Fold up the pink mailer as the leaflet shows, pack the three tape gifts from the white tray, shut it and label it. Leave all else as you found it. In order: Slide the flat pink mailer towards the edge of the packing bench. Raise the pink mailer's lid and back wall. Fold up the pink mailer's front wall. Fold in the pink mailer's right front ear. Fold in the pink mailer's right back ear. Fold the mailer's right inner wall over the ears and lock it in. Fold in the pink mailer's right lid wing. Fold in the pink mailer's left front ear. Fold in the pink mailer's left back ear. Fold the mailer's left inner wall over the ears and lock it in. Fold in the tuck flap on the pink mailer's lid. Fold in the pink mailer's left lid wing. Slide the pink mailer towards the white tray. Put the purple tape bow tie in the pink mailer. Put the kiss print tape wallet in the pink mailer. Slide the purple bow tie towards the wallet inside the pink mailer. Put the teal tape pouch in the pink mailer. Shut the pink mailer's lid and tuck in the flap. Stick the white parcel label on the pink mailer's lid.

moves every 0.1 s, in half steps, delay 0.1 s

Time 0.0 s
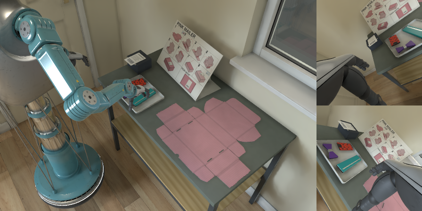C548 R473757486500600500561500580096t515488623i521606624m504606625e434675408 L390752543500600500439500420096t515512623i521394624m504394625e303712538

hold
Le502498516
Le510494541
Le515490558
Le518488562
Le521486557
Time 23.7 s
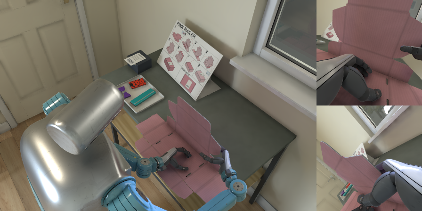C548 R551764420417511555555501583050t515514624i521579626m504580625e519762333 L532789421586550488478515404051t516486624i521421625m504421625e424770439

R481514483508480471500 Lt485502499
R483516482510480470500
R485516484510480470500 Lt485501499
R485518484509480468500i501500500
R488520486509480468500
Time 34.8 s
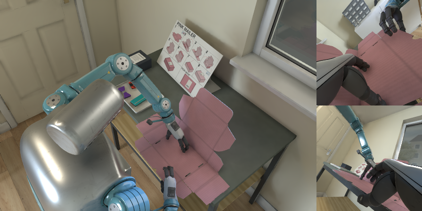C548 R506790403480556580524423560050t515514624i521579625m504579625e466768300 L520790447503600499427503569095t515508624i521397625m505399626e457691479

R516448512 Lt500501500m498488499
R523438517t498504500
R530440524t498506500
R541448532t498508500 Lm500496500
R550460539t497509500 Lt501501500m501498500
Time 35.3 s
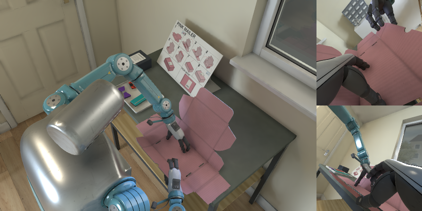C548 R511778407480557580524424560055t516509624i521579625m504579625e474768298 L521790446503600499427502568096t515509624i521397625m502390625e457691479

R557474544502500500500t497510500 Lm501500501
R560494545t496510500 Lm501502501
R555510544t496509499 Lt501501500m502503501
R548520537t496508499 Lt501501500m502504501
R539522528 Lm502505501
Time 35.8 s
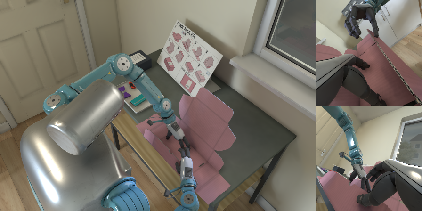C548 R524773417479556580524424560051t517513625i521579625m504579625e488771307 L521791446503600500427502568096t515510624i521397625m503390625e458691478

R523514517 Lt501501500i500499500m502506502
Rt495503499 Lm502507502
Rt493502500 Lm502508502
Rt492501500 Lm502509502
Rt492500500 Lm502508502
Rt491499500 Lt500495502i500502501m501507502
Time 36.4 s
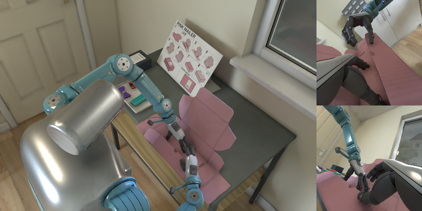C548 R528776420479556580524424560046t518518624i521579625m504579625e491771312 L521791446503600500427502568096t515511623i521397625m503391624e458691478

Rt490498499
Lt500494502
Rt490497499 Li500503501
Rt490496499 Lt500496501i500502500m501506501
Rt489496500 Lt500497501i500501500
Rt489495500 Lt500498501
Li500498500
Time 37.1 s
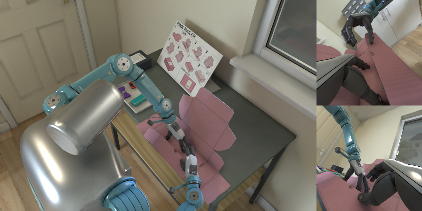C548 R528775420479556580524423560047t517517624i521579625m504579625e491771312 L521791446502600500427502568096t515510624i521400626m503391624e458691478

Rt488495499 L492524503t501496501i500499500
Rt488494499 Lt501497501
hold
Rt488493499 Lt501498501i501500500
Lt500499500
Lt500498501
Rt487493499
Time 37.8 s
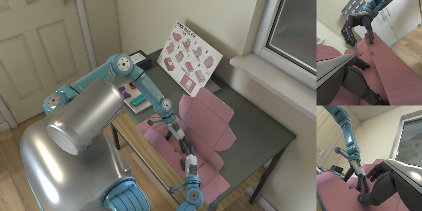C548 R528775420479556580524423559048t516516624i521579625m504579625e491771312 L521791446502600500427502568096t515510624i521398626m503390624e458691478

Rt487492499 Lt500498501i500499500
R502504498
R485492484
R465486471t489492499 Lt500497501i500501500
R447488458 Lt500498501
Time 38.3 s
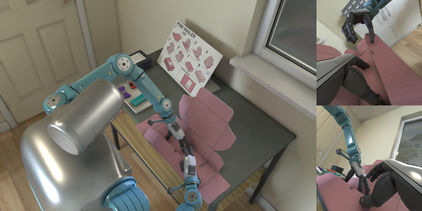C548 R525774418480556580524423560052t507512624i521579625m504579625e490771310 L521791446502600500427502568096t515510624i521398625m503390624e458691478

R440500455t499497500
R448512462t501500500 Li500499500
R464516475t508504501 Lt500499501
R484510488t510506501
hold
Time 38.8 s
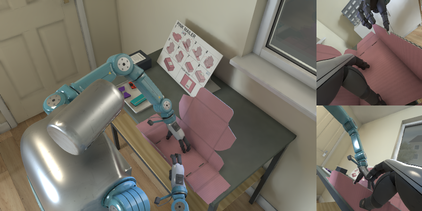C548 R513775408480556580524423559054t508510624i521579625m504579625e478768299 L521791446502600500427502568096t515510624i521397625m503390624e458691478

hold
hold
R500502488499498492500t501504500i500496500m500496500
R500500472500496484500t501505500i500495500m500495500
R498498464501496480500
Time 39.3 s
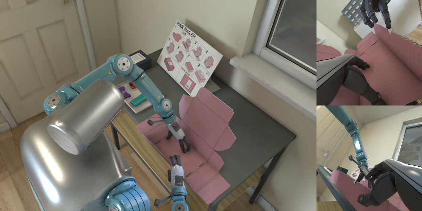C548 R513775406482557580520422560047t515515624i521577625m504577625e477768298 L521791446502600500427502568096t515510623i521397625m503390624e458691478

R498500462501496480500t500504500i500496500m500495500
R502504461501496480500t500504500i500496500m500495500
R506506463501496478500t500504500i500496500
R511512464501496478500t500504500i500496500m500495500
R515518467499494480500t500505500i500496500m500496500
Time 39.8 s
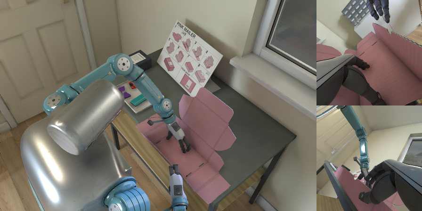C548 R513775396491559580502420559034t515521625i521571625m504570625e473764291 L521791446502600500427502568096t515510623i521397625m503390624e458691478

R519524469499496480500t500505500i500496500m500496500
R523528468501496480500t500505500i500496500m500495500
R523530468501496480500t500505500i500496500
R524530470501496480500t500505500i500496500m500495500
R526530470499496480500t500505500i500496500m500495500
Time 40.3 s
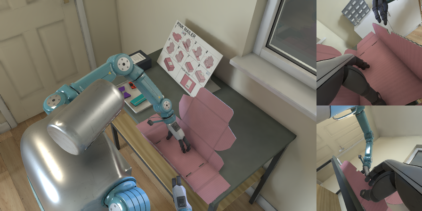C548 R518781387498560580486420559022t515527625i521566625m504564625e473763290 L521791446502600500427502568096t515510623i521397625m503390624e458691478

R526530470499496482500t500505500i500496500m500495500
R524528474500496484500t500505500i500496500m500495500
R526524482500496486500t500505500i500496500m500495500
R528520498499498492500t500505500i500496500m500495500
R530514512t500505500i500496500m500495500
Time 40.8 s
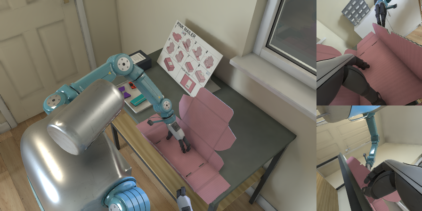C548 R526789380505559581470424558007t515535625i521559625m504556625e476764290 L521791446502600500427502568096t515510623i521397625m503390624e458691478

R533504519498498502500t500505500i500496500m500495500
R540494524497498505500t500505500i500496500
R543490528493496507500t500504500i500495500
R541490532493496509500i500495500e561500513
R536488539492496511500t500508497i499496498m500498499e559498517
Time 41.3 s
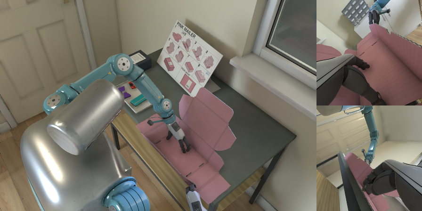C548 R535789385501561579471425559000t516541625i522553626m504550625e486766295 L521791446502600500427502568096t515510623i521397625m503390624e458691478

R529488544490494514500t501517494i499491496m500496498
R521488545490494514500t501510497i499496498m500498499
R514490540490496512500t500504499i500498499m501500500
R508494525
Rt500503499i500498499
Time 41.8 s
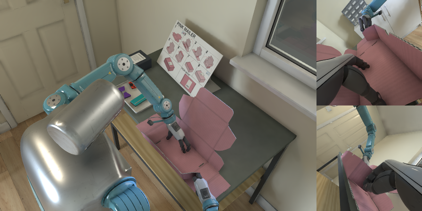C548 R541786395491567573477427564000t515544624i521553625m504549625e500765300 L521791446502600500427502568096t515510623i521397625m503390624e458691478

hold
hold
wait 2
R499502504
hold
hold
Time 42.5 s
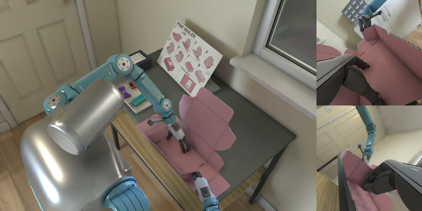C548 R540786396491567573477427564000t515543625i521554625m505550625e501765301 L521791446502600500427502568096t515510623i521397625m503390624e458691478

hold
R499498520495498507500
R498496537490496512500
R495496543486494514500
R488496542486494514500
